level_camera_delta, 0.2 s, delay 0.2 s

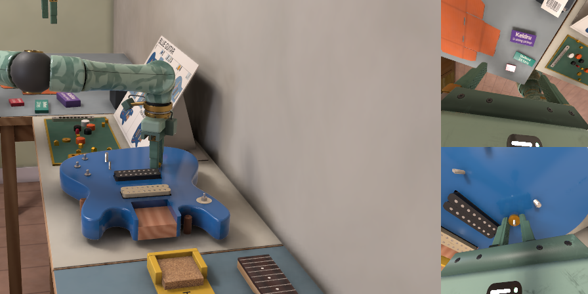R -121 558 1412, 0 100 0, 21 0 98, 23. L -564 335 2123, 0 100 0, 47 0 -88, 110. Base. Camera 627, 2 34 94, 100 -7 0

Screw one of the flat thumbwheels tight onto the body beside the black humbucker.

R500499500500561500495 L500500500500500500500 B500500500
